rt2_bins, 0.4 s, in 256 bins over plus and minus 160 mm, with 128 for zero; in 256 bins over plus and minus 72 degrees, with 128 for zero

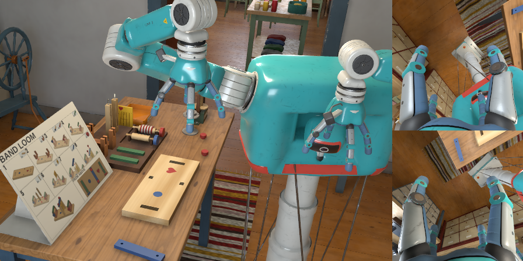R 335 -407 513, 0 0 -100, 0 100 0, 126, tips 0 -73 123, 72 0 123, 0 72 123, -72 0 123. L 345 -64 436, 0 0 -100, 0 -100 0, 126, tips 0 73 123, 73 0 123, 0 -73 123, -73 0 123. Base. Camera 1200 -467 915, -89 8 -46, 6 100 6

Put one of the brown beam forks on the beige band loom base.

0 130 132 129 128 128 128 0 128 128 128 128 128 128 128 128 128 128 128 128 129 132 127 127 128 128 0 128 128 128 128 128 128 128 128 128 128 128 128 36 126 131
